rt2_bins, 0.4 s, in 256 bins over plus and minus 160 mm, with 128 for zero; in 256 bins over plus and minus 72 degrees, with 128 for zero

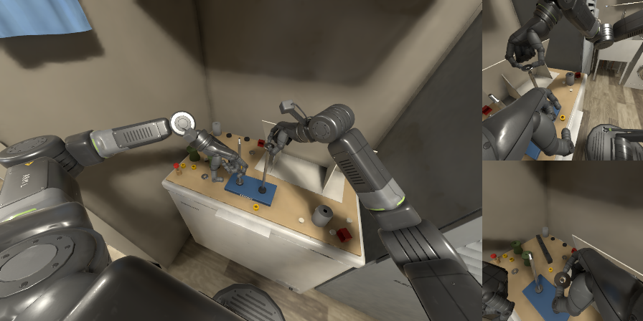R 495 119 1131, -17 48 -86, 94 35 1, 17, tips 17 24 107, 17 68 109, 6 45 65, -10 42 57, -22 41 52. L 352 194 1074, -38 -33 -87, -65 76 0, 26, tips 16 -19 107, 16 -75 108, 6 -44 74, -10 -40 66, -22 -39 59. Base. Head 23 44. Camera 68 35 1480, 66 28 -70, 40 -92 0

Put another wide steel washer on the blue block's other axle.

0 128 128 121 128 128 128 250 128 128 128 128 128 128 128 128 128 128 128 128 128 128 128 128 128 128 128 128 128 186 128 128 128 128 128 128 128 128 128 128 128 128 128 128 128 128 128 128 128 128
